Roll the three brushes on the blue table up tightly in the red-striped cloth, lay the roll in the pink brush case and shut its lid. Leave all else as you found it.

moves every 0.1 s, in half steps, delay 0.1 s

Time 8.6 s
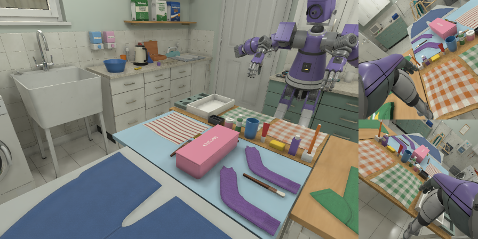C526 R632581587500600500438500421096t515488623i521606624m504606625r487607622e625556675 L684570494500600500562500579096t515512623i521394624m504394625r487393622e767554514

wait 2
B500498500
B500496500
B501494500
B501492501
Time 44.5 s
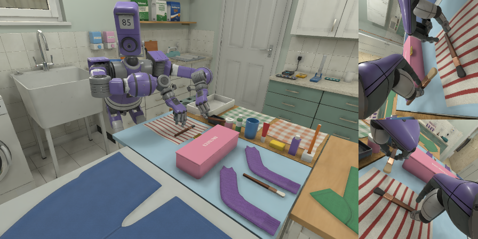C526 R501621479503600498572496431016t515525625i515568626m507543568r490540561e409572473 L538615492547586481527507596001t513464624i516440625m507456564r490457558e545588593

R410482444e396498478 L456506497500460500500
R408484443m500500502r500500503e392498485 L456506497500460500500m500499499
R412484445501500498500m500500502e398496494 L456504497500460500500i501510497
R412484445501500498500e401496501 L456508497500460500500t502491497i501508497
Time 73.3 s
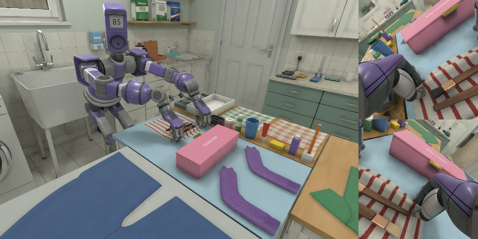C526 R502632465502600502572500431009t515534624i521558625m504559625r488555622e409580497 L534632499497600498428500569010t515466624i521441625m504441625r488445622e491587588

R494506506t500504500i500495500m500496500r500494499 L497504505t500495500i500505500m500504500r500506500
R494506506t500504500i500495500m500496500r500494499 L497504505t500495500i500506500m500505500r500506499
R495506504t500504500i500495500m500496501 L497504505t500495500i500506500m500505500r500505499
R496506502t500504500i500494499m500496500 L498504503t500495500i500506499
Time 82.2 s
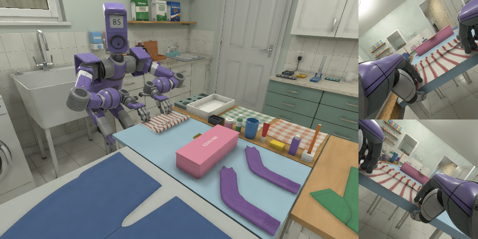C526 R456635516547578459557438446020t515529624i521563625m504565626r488560622e379597487 L482635542536584460439553558022t515472625i521437626m504434625r487437621e500609633

R493502510480500479500t500504500i500496500m500494500r500495500e495546514 L489504509473500472500t500495500i500506500m500505500r500505500
R497498505t500504500i500496500m500494500r500495500e490528508 L490504508475500473500t500495500i500507500m500505500r500505500
R499496502t500504500i500496500m500494499r500495500e488516504 L491502506482500483500t500495500i500507500m500505500r500505500
Rt500504500i500495500m500494499r500495500e489512502 L493498503t500495500i500509499m500505500r500505500
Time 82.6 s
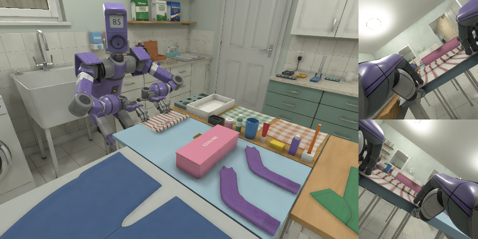C526 R455635517556567451548426454009t515533624i521558625m504558626r488554622e378604489 L481635544550568447451573547010t516466625i522442627m504441625r487444622e497614635

Rt500505500i500495500m500494500r500495500 Lt499495500i499510498m500505500r500505500
Rt500505500i500495500m500495500r500495500 Lt499495500i499509498m500505500r500505500
Rt500505500i500495500m500494499 Lt500494500i499505499m500505500r500505500
Rt500505500i500495499m500498499 Lt500493500m500506500r500504500
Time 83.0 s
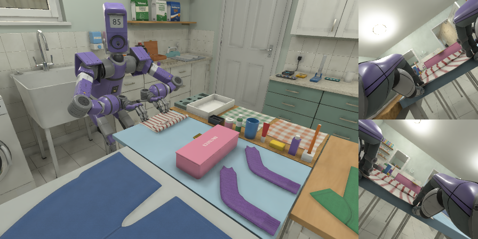C526 R455634517556567451548425454000t515539625i521553626m504554627r487550623e377605489 L480634544551566446452575546000t515462625i521447627m504446626r487450622e497615635

Rt500506500i500494499 Lt500493499m500506499
R501504498502500501500t500507499i500494498r500498499e489510502 L503502499502500501500t500493499i500506499m500502499
R502494497506500506500t500506499i499497499m500497499e486506500 L504494498507500504500t501491497i499509497m500504498
R504484493509500508500t500508497i499494498m500495498e488496497 L506486494510500509500t502487495i499511496m500505497
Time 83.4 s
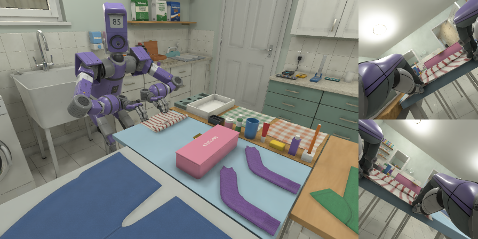C526 R455634517556567451549426454000t515540626i522553626m504554626r488547622e375606490 L480634544551567446451574546000t514459626i522447627m504447627r487453622e497614635

R507478493510500509500t501512495i499492497m501495498e494486494 L507478493509500511500t502484494i498513495m500507497
R506478494510500509500t501514494i499490496m501495498 L506476494508500510500
L504486498506500506500t502483495
R500494500
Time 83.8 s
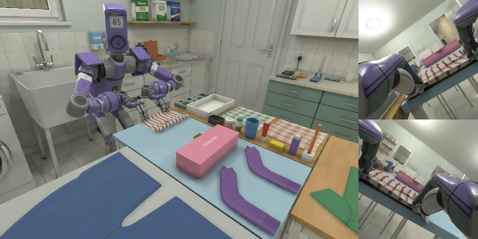C526 R456630516551574456553433449000t515541625i522552626m504551625r487547622e375603488 L481630543546574451446567551000t514460625i521448626m503450626r487453622e499611634

hold
hold
R506492494502500504500 L506492494503500502500
R515482486506500509500 L513482487507500507500
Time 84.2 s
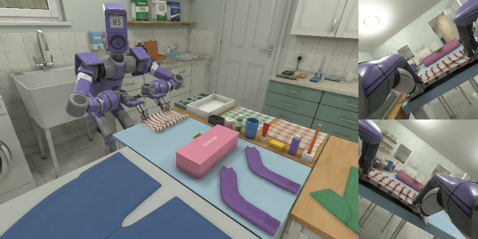C526 R456629516550575457554434448000t515541624i522552626m504551625r487547622e375602488 L482630543545575452446566552000t514459626i521447626m503450626r487453622e499610634

R525468474514500515500 L526466476514500515500e516460484
R534456467520500521500 L534456467520500521500e520446475
R541452460524500526500 L542450459525500524500e520440470
R545456455525500527500 L545456455526500525500e516444470
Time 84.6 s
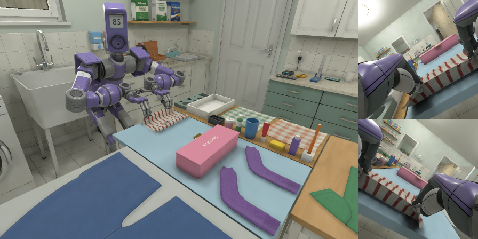C526 R463622510539586467562449441000t515541624i522552626m504551625r487547622e376593486 L488622537535586462438551559000t514459626i521447626m503450626r487453622e503600629

R546464454526500525500 L547464455525500527500e511448469
R549470453526500525500 L549470453525500527500e507454464
R549476453525500527500 L550476451525500527500e504462459
R547480455525500527500 L549480453525500527500e499466456
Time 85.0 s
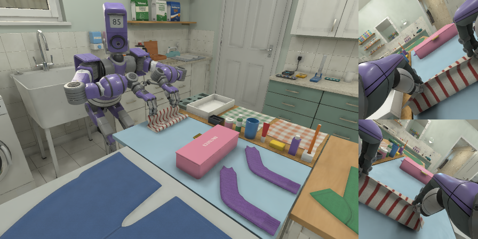C526 R472616501521596483570473433000t515542624i522552626m504551625r487547622e380583485 L498616528517596479430527567000t514459626i521447626m503450626r487453622e505591621

R544492457526500525500 L546492456525500527500e495470453
R541504460526500525500 L541504460524500526500
R539514464524500526500 L539514464522500525500
R538520465522500522500 L538522465520500523500
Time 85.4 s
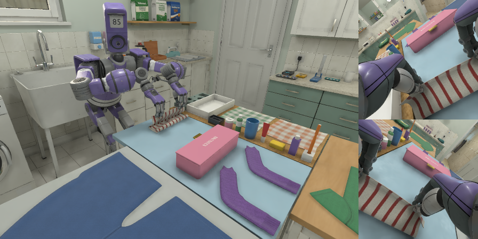C526 R480616493502600502572500431000t515542624i522552626m504551625r487547622e389580487 L506616520498600497428501569000t514459626i521447626m503449626r487453622e503586611

R535530466518500517500 L537530467518500520500
R532536466513500513500 L534536467514500515500
R528540469508500510500 L530540470509500508500
R528542473506500506500 L530542474507498504500
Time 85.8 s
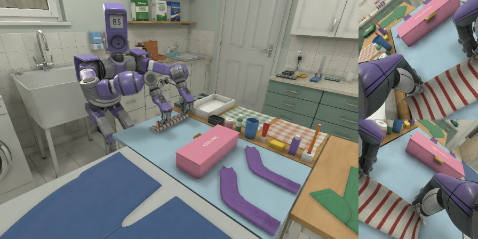C526 R487623487491599513572515432000t515542624i522552626m504551625r487547622e398581491 L512623513486599508429485569000t514459626i521447626m503449626r487453622e499586601

R523538477503500502500e521508512 L525538478503498502500
R521534480502500501500 L521534480
R518526481 L520528482
R516522484 L517520485
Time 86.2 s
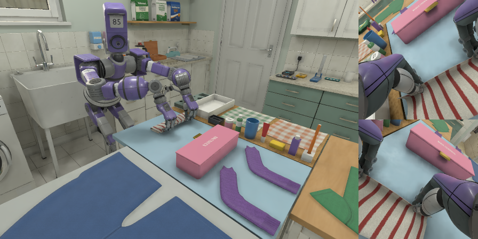C526 R491630482489598515571518432000t515542624i522552626m504551625r487547622e403583494 L517630509485598510429482568000t514459626i521447626m503449626r487453622e496588595

R516512484 L517512485
R515508486 L515508486
R512504489 L511504488
R507502493 L507502493500500500500
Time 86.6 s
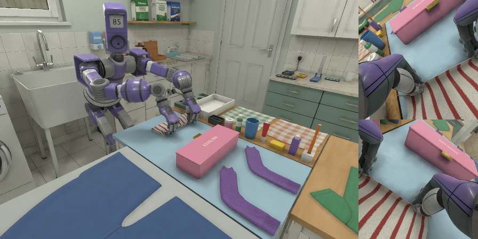C526 R494632479490598515571518432000t515542624i522552626m504551625r487547622e406584496 L520632506485598509429483568000t514459626i521447626m503449626r487453622e494588592

R504500498
R501500498
hold
hold
Rt501509497i499494498m500499499r500503501 Lt502490497i500507498m501500500r499495502
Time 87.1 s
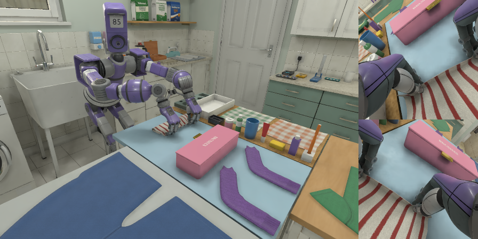C526 R495632479490598515571517432000t515542624i522552626m504551625r487547622e407584496 L520632506485598509429483568000t514459626i521447626m503449626r487453622e494588591

R501498498t501495500i500507501m500511501r499512501 L503498499t501515502i502483503m500478504r498476505
R501496498t500478500i500522500m500525501r498530502 L504496501t501543500i501458501m500454501r499451502
R501492498500498500500t500472500i499525499m500528500r499530501 L504494501500498500500t502547499i499453499m499452499r500449498
R501488498t500477500i499520499m500518499r501519499 L504494501t501540496i499465496m501460497r502466496
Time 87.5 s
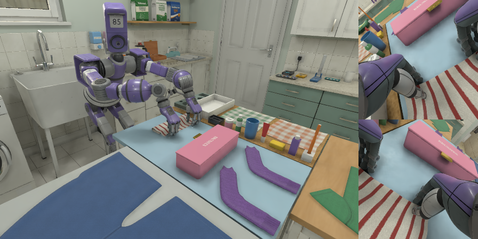C526 R495631479490598514572517432031t515525625i521570626m504572626r486572624e407583496 L521630506485598509428483568063t515492627i522411629m503416628r486409626e494587591

R501484498498498499500t500489500r502507498 L504494501500498500500t500520496i499481495m501472496r502484496
R500476500496498495500 L501484503498498499500i500492497m502478494
R498468503494498494500 L497472505495498497500i500497499m500491497
R493462507492498490500 L492462504491500492500m500503501
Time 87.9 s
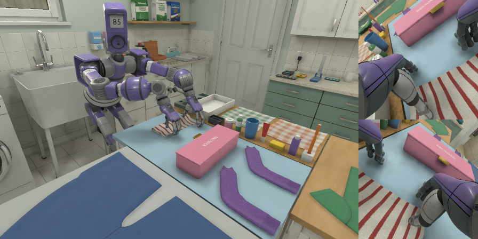C526 R495626479492599512573514433050t515514625i521579626m504579625r488579622e405582495 L521627506486599507427485567096t515512623i521394624m505385622r487393622e495586592

R489462512490498486500 L488462504489502488500m499508503e519488530
R487468513488494478500 L483460500484502484500m500507502
R487474515489488473500 L475460495478504483500
R486484517491482470500e436512474 L467466488472506481500
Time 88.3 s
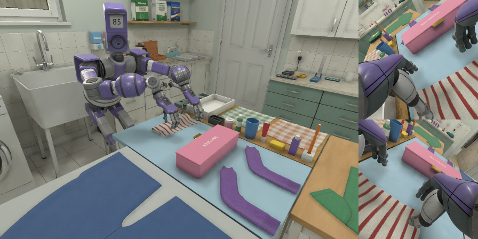C526 R493619481506600504577498436050t515514625i521579626m504579625r488579622e396582490 L518619506497600496427501569096t515512623i521394624m504393625r488393622e498585599

R486488517494480469500 L463472483469508482500m500501500
R486492517494480469500 L465476481469508482500
R487492515494480469500 L464474478469508482500
R487492515494480469500 L464476478472510481500
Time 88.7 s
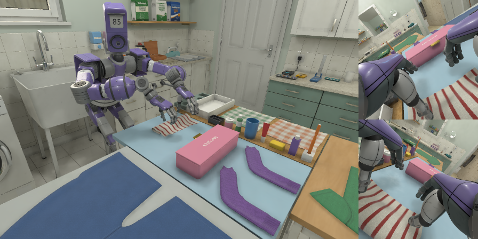C526 R491617485528596501582477448050t515514625i521579626m504579625r488579622e383586486 L511613501510596474433526570096t515512623i521394624m504394625r488393622e500588604

R487492515494478469500 L469478482473508482500
R487492515491478470500 L476484486479506488500
R487492515492480468500 L482490490486504493500
R489494517494480469500
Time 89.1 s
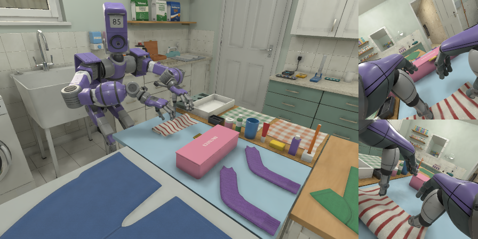C526 R489615488548588502582456463050t515514625i521579626m504579625r488579622e372591485 L506609497518589459440543567096t515512623i521394624m504394625r488393622e500592606

R489494517494480469500
R488494514493480471500
R489494512495482472500
R491496510496486478500
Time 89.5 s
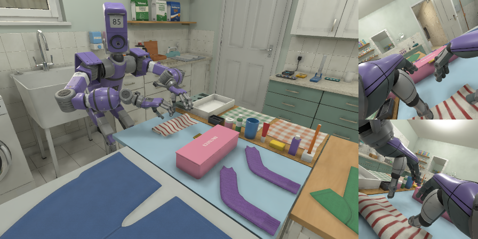C526 R487613491565576506575438476050t515514625i521579626m504579625r488579622e364597486 L506609497518589458440544567096t515512623i521394624m504394625r488393622e500592606

R494498508497492486500
hold
R500500500499498497500
hold
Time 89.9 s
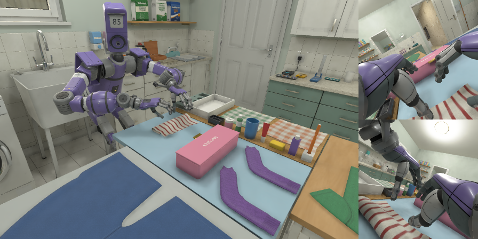C526 R487612492569572508572433480050t515514625i521579626m504579625r488579622e362599486 L506609497518589458440543567096t515512623i521394624m504394625r488393622e500592606

hold
B501500500
B507497501
B519493503
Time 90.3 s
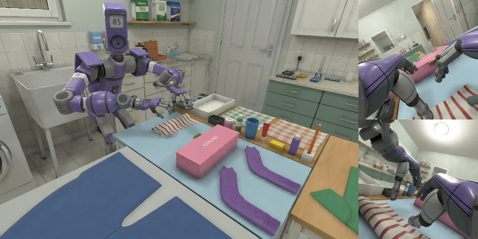C526 R487612492569572508571433480050t515514625i521579626m504579625r488579622e362599486 L506608497518589458440544567096t515512623i521394624m504394625r488393622e501592605

B533487505
L504504493500500500500 B545483506
B553479507
B558478508
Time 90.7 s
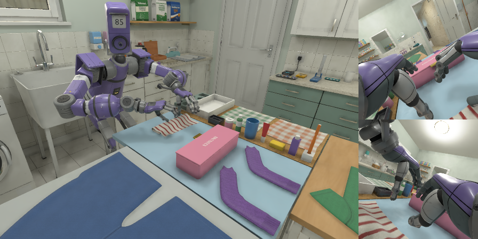C526 R498612477569572509572433481050t515514625i521579626m504579625r488579622e373599470 L516609483519589458439544566096t515512623i521394624m504394625r488393622e509592592

B559477509
B558478509
B550481507
B541484506
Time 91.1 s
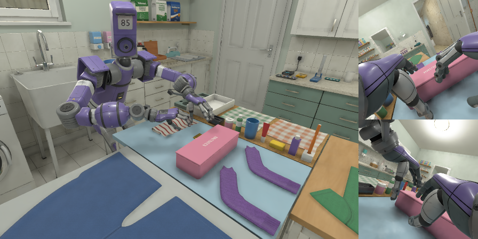C526 R513613457569572511572433483050t515514625i521579626m504579625r488579622e388599447 L532609463520589459437544565096t515512623i521394624m504394625r488393622e521592572

L498498503 B528489504
B515494502
hold
hold
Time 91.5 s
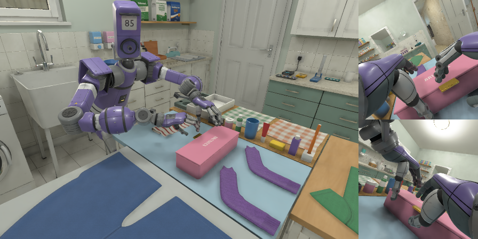C526 R518613451569572511572433484050t515514625i521579626m504579625r488579622e393599439 L537609457520589459437544564096t515512623i521394624m504394625r488393622e525592566

hold
hold
hold
hold
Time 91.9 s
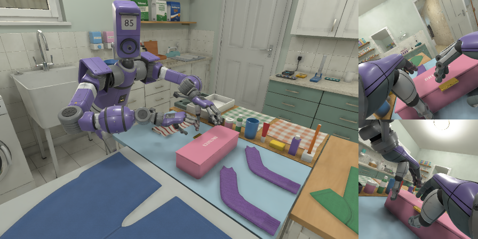C526 R517612451569572511572433484050t515514625i521579626m504579625r488579622e393599440 L536609457520589459437544564096t515512623i521394624m504394625r488393622e525592566

hold
Rt500499500i500502500m500499500
Rt500493501i499509501m500488495r500494498
Rt500484501i497517501m501471477r501473485
Rt500478499i495519499m502467459r502463465
Rt501481498i496517497m501480460r502470452
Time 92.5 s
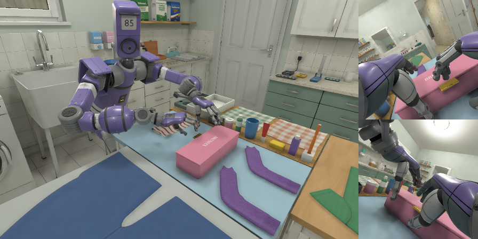C526 R517612451569572511572433484057t515503626i519593627m505557611r488561613e393599440 L536609457520589459437544564096t515512623i521394624m504394625r488393622e525592566

Rm501493474
Rt500495499
Rm500499495r500499494
Rr500501495
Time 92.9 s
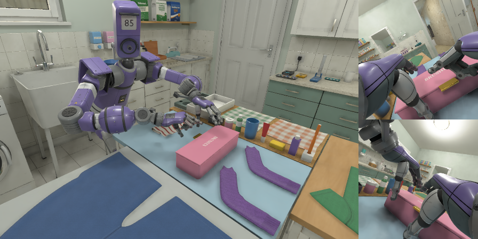C526 R517612451569572511572433484071t515488623i516604624m506544576r490539570e393599440 L536609457520589459437544564096t515512623i521394624m504394625r488393622e525592566

Rt500501500i500499500
R503504499t500506501i499494501 L502502497
R508510496t500512502i499489501 L504506491498500499500
R513518495t500515502i500491500 L506512485
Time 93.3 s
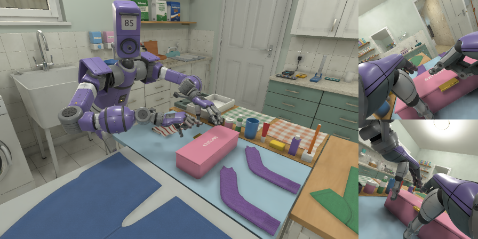C526 R518613451569572511572433484065t515490623i515597626m506543574r490540566e393599440 L536609457520589459437544564096t515512623i521394624m504394625r488393622e525593565

R517524492t500511501i500494499 L509516480498500496500
R519524493i500493491 L512516479
R517520492i500490485 L508514481497500498500
R511512495t500499497i501490483 L503508488
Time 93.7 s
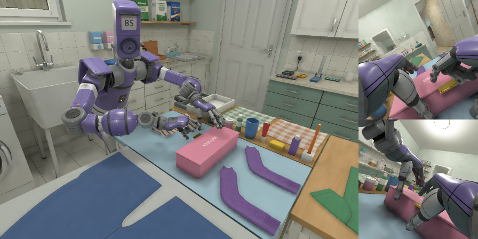C526 R521617450569572511572433484045t515505626i515585622m506543574r490540566e397601440 L538612453522588458438546564096t515512623i521394624m504394625r488393622e524594562

Rt500504493i501491489
R500502500t500509486i501497496
Rt500511483i500497499
Rt500510488i500499500
